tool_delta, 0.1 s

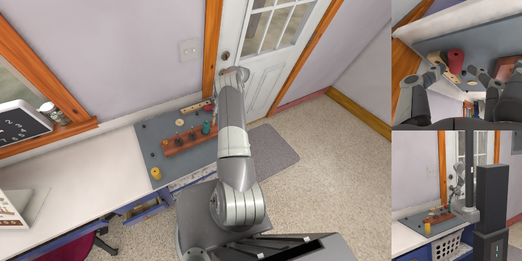R 131 809 786, -50 87 -1, 9 3 -100, 50, tips 0 -38 176, 30 125 157, 0 35 178, -30 125 157. Base. Head -15 56. Camera 1661, 0 83 57, 100 0 0

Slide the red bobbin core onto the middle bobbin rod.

R507501514500500500501i500500500m500500500r500500499 B500500500 E501500
